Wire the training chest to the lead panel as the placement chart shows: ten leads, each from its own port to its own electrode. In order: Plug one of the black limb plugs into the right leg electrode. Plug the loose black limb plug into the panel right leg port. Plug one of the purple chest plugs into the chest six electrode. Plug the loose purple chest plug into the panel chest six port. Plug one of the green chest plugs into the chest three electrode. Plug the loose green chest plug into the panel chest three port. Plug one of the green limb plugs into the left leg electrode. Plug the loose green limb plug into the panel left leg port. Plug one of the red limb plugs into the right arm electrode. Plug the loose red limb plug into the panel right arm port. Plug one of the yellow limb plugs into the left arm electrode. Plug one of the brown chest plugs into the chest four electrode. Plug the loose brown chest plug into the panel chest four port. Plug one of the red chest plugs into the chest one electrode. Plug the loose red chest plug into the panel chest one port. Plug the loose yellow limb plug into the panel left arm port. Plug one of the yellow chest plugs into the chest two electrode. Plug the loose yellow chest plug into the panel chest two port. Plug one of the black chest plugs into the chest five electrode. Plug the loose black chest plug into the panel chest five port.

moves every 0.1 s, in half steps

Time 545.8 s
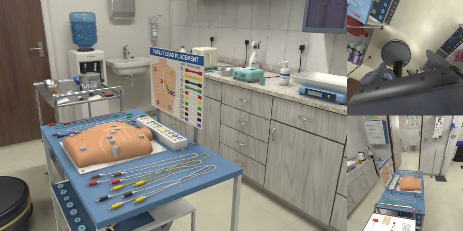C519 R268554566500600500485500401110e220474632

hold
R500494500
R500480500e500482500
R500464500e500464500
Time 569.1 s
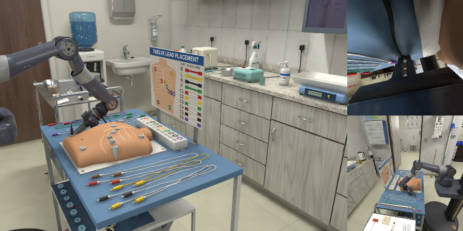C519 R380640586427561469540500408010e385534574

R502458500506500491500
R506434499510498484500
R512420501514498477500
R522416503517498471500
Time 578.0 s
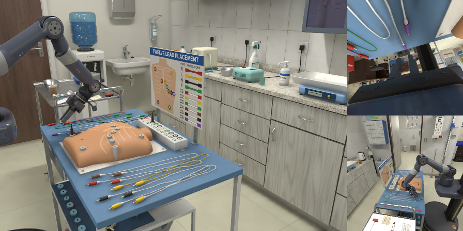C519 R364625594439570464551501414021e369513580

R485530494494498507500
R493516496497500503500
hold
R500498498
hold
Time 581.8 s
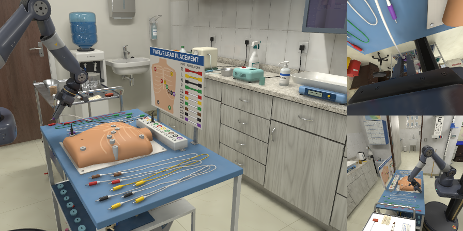C519 R361615583450584478548505412011e361492567

R539440466519510472500
R539446464519512472500
R542452461517514471500
R547456458515516471500
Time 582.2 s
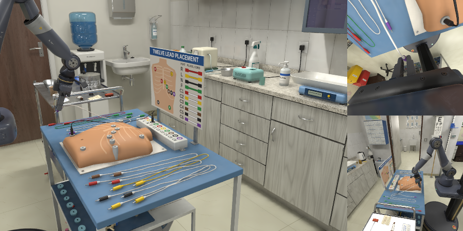C519 R369604577466594493542508410011e352476550

R549464458513516470500
R552468457513516470500
R552472453511516470500
R555474450509516469500
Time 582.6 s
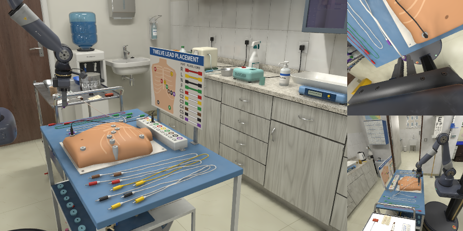C519 R380597567488599506533510406011e344469536

R560478449509518469500
R564484447507518469500
R571490443506518468500
R575494438504518468500
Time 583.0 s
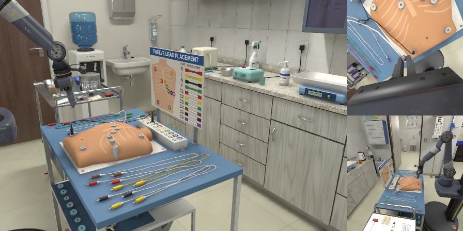C519 R395592555515598513521510403011e340467529

R580500433502518467500
R585508430500518467500
R586518432497516470500
R588524433496514472500
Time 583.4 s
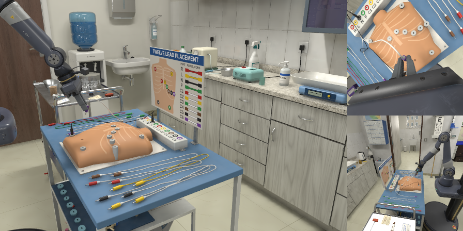C519 R411593542537592511511507401011e347468525

R586532434496512474500
R583540436495512476500
R578548439495510478500
R571554443494508482500
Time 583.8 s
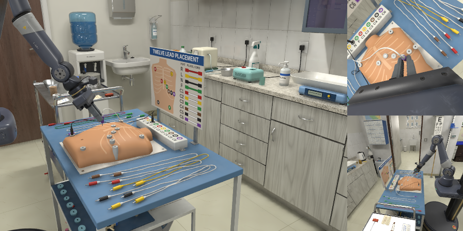C519 R431602527555583504502503400011e364476522

R559558452495504486500
R545556468497502489500
R527546484
R514536493
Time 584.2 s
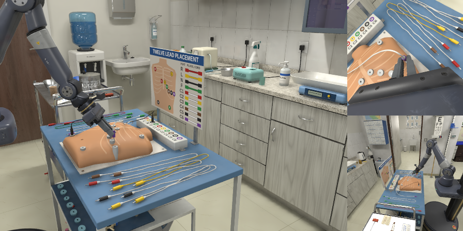C519 R442614519562579500500500400011e378487519

R505518497
hold
hold
hold
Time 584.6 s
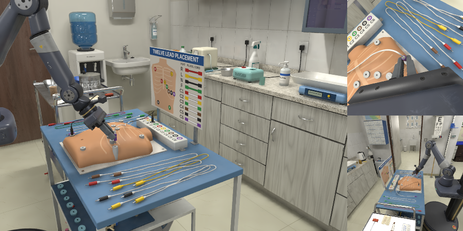C519 R443616519562579500500500400011e380489519

hold
hold
R498500501
hold
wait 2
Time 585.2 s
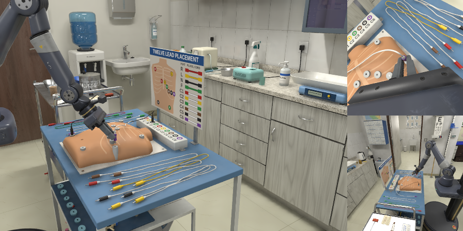C519 R442616519562579500500500400011e380490519

R494504499
R492508498
R494512499
R498512500
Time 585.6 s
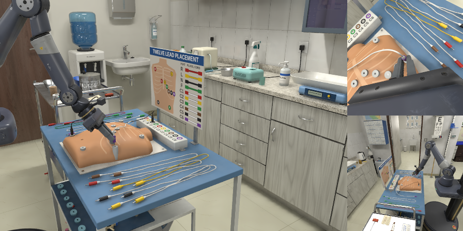C519 R441618519562579500500500400011e381491519

R500510500
R500508500
R500508498
R500508500
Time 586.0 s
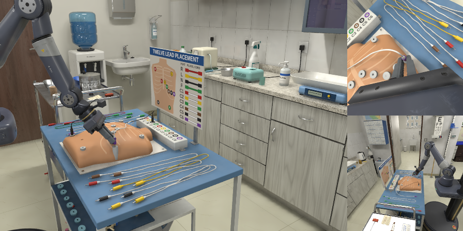C519 R442620519562578500500500400011e383492519

hold
hold
R498516500
R498526500
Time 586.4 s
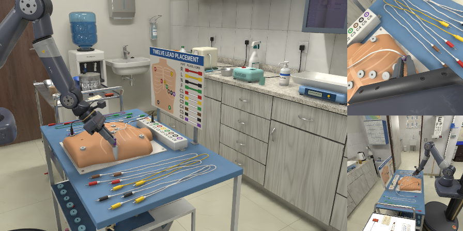C519 R442621519562578500500500400011e384493519

R496528499
R496528499
R498526500
R498518500
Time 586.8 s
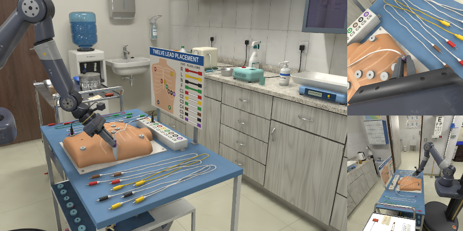C519 R442623519564577500500500400011e385495519

R498508500
R498498500
hold
R496496499
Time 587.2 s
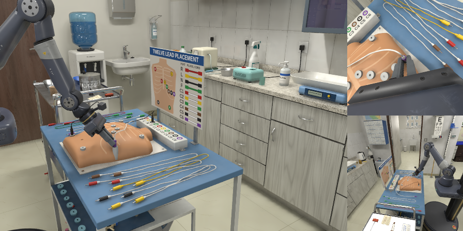C519 R442623519562578500500500400011e385495519

hold
hold
R496496499500500502510
hold
hold
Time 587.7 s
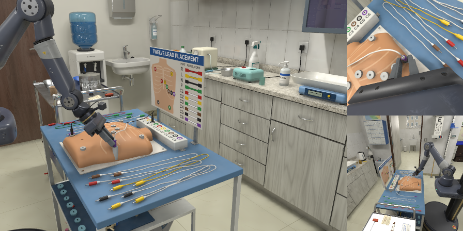C519 R442622518561579500500500400020e385494519

hold
hold
hold
R491480504502500500500
R482458508501500502500
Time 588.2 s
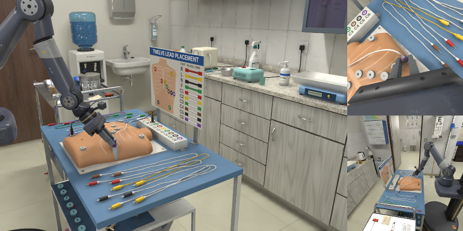C519 R441621519561579500500500400020e383493519

R467438519502498509500
R453428532504496517500
R445432550505494524500
R437442567504490528500
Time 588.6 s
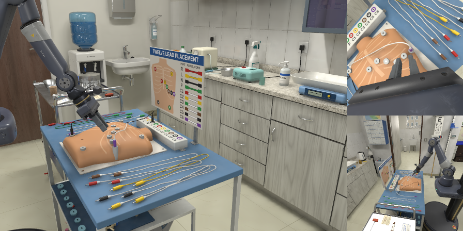C519 R432607525552586503502502400021e368479522

R434456577503486532500
R435470583502484535500
R439482582500482535500
R444490579498482534500
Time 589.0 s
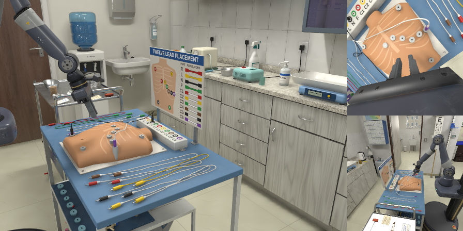C519 R420600540532594508511504401021e356473528

R447496574497482536500
R450500572495482536500
R455506569494482534500
R455510567492482533500
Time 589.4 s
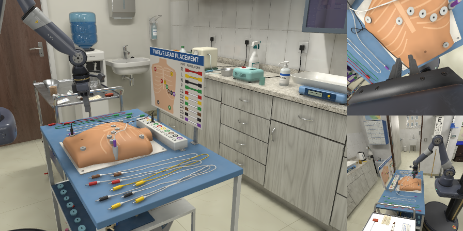C519 R408599556506600507523505403021e357475535

R457514566492484535500
R458516562490484535500
R458518562488482532500
R459520560488482532500
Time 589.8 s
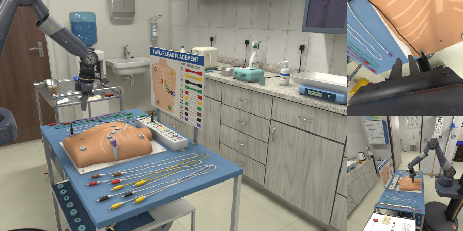C519 R398603572477597496536504407021e364482547

R459526558486484532500
R462530557485484529500
R462536555483484529500
R461542552483484529500
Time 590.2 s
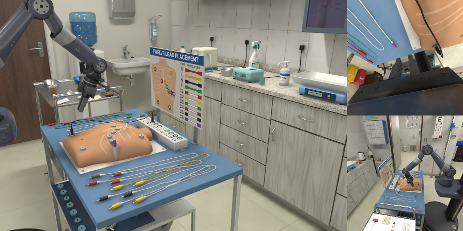C519 R391608583460590483545503411021e370495562

R464552549482486531500
R467556542481488528500
R474560531482490524500
R483556519485494521500
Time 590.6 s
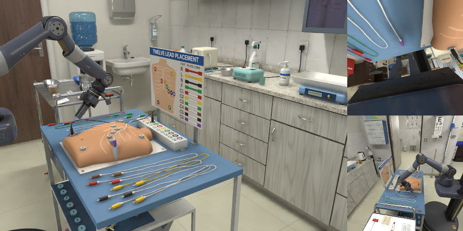C519 R383622595443573463554500416021e375516577

R490546508490496514500
R494534501494498507500
R498516500
hold
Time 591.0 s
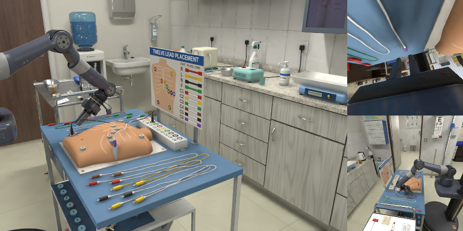C519 R381630596438567458556500417021e377528581

hold
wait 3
R501498496
hold
hold
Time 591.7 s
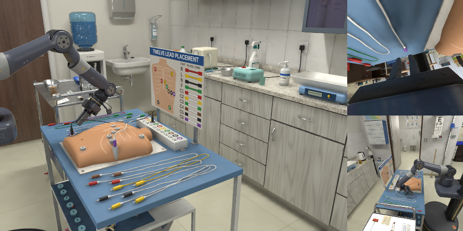C519 R382629596438567458556500417021e377528580

hold
R487506487500500502500
R475516475499502504500
R470526472496502507500
R471532475494502509500
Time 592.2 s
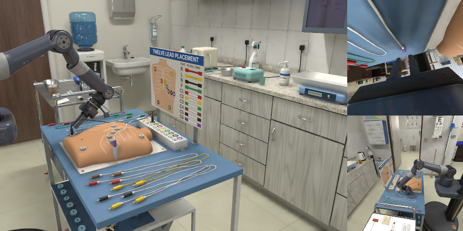C519 R377633592436564458555500416021e378529580

R479532483496502507500
R490526491
R497518495
R500510498
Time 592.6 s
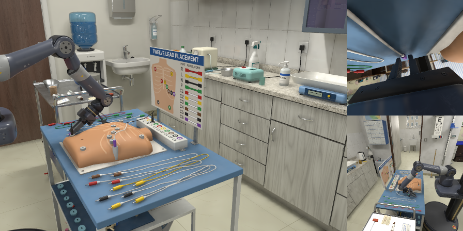C519 R375639590433561457554500416021e379534581

R500508498
R499506498500500500479
R499502498
R499500498500500498500
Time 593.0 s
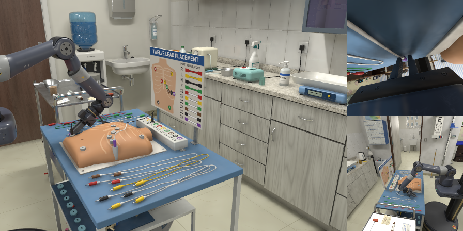C519 R375640589434561457554500416017e379535581

hold
hold
hold
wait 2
R500480500503500497500
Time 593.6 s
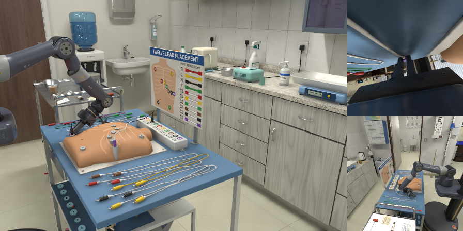C519 R375640590434561457554500416011e379535581

R502458499505502495500
R510436494509502490500
R520422493512504484500
R534414488517506479500
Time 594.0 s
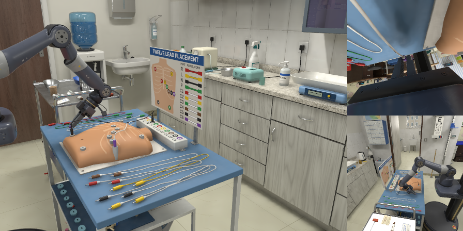C519 R377627589438569462553501415011e376519577

R547414483520510476500
R559422479519512474500
R567430477519514472500
R574442477517514471500
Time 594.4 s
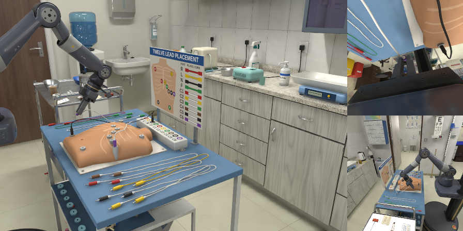C519 R388612586449583476547504412011e373499563

R578450476517514471500
R583458473515514471500
R589464472516514469500
R593470471514514468500
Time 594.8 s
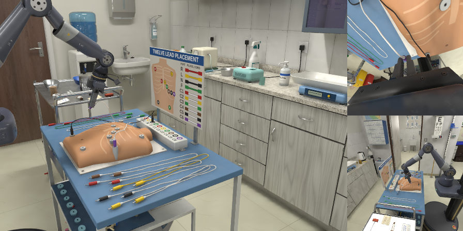C519 R408601580469595494537506407011e371489551

R598474470512514468500
R602482469512514468500
R606486468510512467500
R609492466508512467500
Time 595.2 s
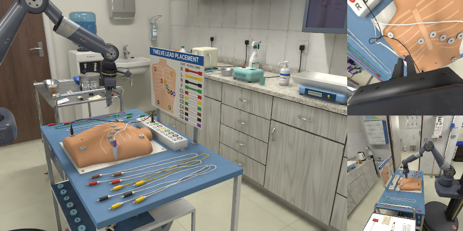C519 R428597574490599504530507405011e373488544

R606498468508510467500
R609504466507508469500
R608508468505508470500
R606514470505508470500
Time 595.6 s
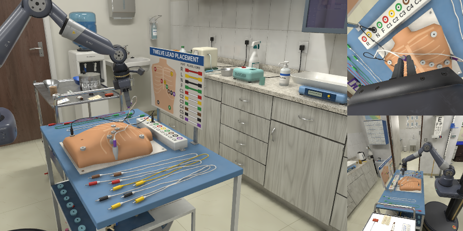C519 R454598567516598510524506403011e379492540

R606518470505508470500
R604524469503506472500
R604528471503504472500
R601534473503504472500
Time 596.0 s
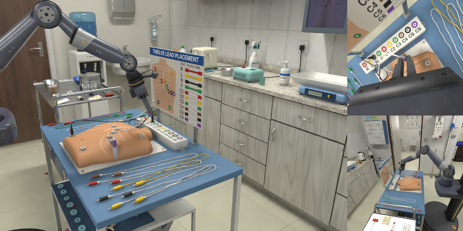C519 R478603560536592511520504402011e388502537

R599540474503504472500
R592546475500504473500
R588550476500504475500
R572554482501502480500
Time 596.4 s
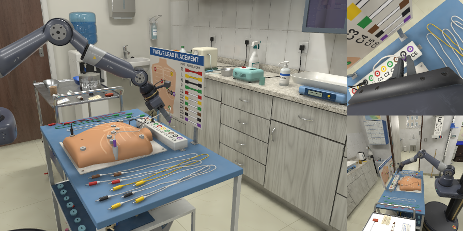C519 R497611555552585511518502402011e397517535

R555552486500500484500
R534544494500500490500
R515532499501500494500
R504518501
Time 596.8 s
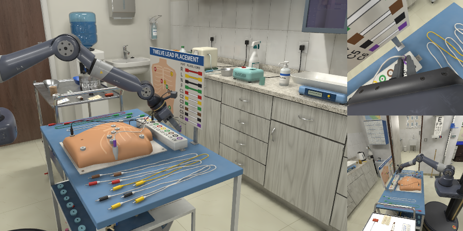C519 R508622553560579511518500402011e402530534

hold
hold
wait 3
R498498501
hold
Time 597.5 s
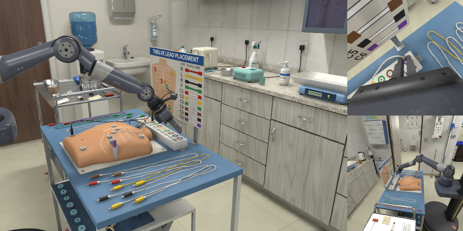C519 R508623553561579511518500402011e402530534

hold
hold
R494504499
R493510496
R495512497
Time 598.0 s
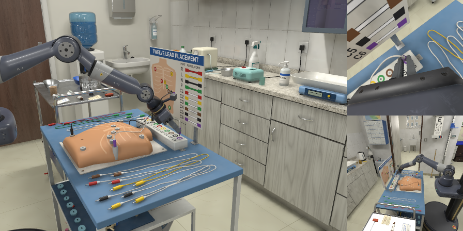C519 R507624553561579511518500402011e402531534

R499512498
R500510500
R500508500
R498506500
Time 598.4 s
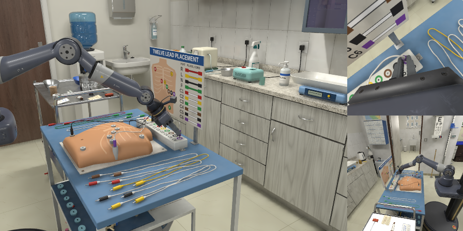C519 R508626553561579511518500402011e403533534

R498506500
R498506500
hold
hold
R498522500
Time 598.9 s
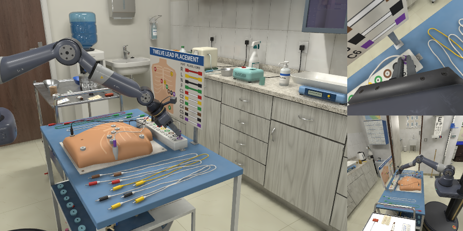C519 R508627553561578511518500402011e403533534

R496538499
R496538499
R494540499
R496532499
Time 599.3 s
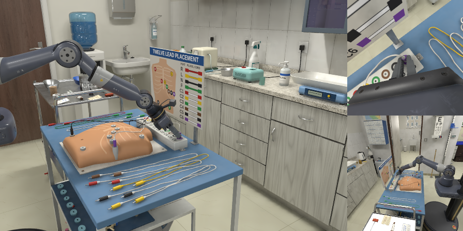C519 R508629553563577511518500402011e403535535

R496530499
R496514499
R496498499
R496496499499500506500
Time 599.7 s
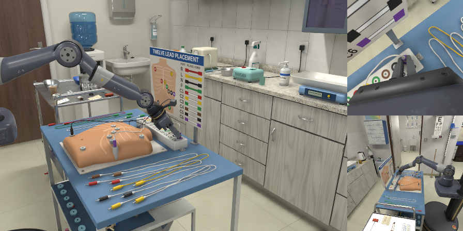C519 R508629553561578511518500402011e403535534

hold
hold
R496496499500500500510
hold
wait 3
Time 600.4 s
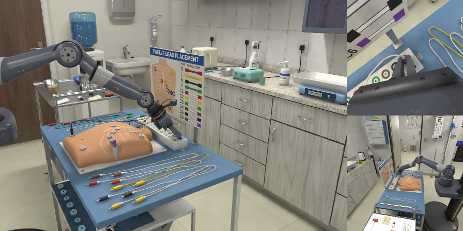C519 R508629553561578511518500402011e403535535

hold
hold
hold
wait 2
R494476499
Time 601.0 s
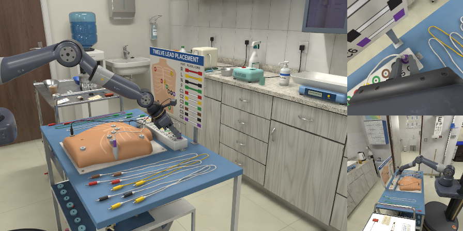C519 R507629553561579511518500402021e403535535

R490454500
R483434504496496499500
R477428509490490498500
R476426513485484494500
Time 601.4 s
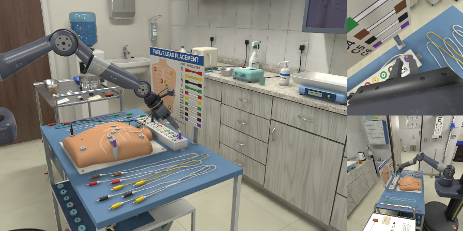C519 R504617553561578510521497402021e400523535

R475434517477478494500
R474442521473474493500
R472446524475474494500
R469450526475472494500
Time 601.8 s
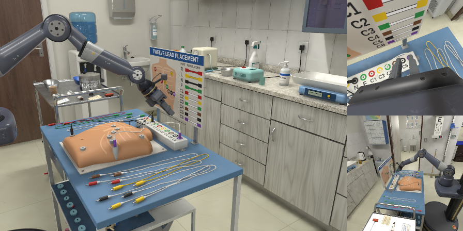C519 R500605557563577508535480409021e393511538

R469454527474472496500
R468460531474474496500
R467466533475474494500
R467470535477472494500
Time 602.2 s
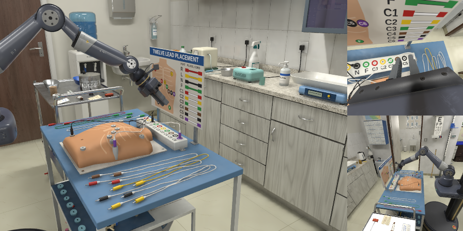C519 R493596564565576506552462423021e387502541

R466472537477472494500
R466476539474472496500
R466480539474472496500
R466484537477472494500
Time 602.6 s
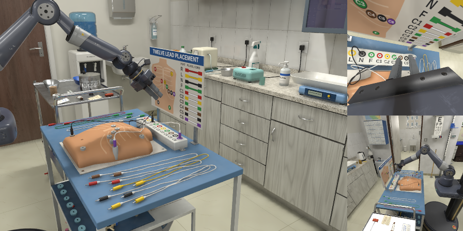C519 R485590573567574506566445448021e382497545

R466488537477472494500
R466488539477472494500
R466492539477472494500
R466494537477472494500
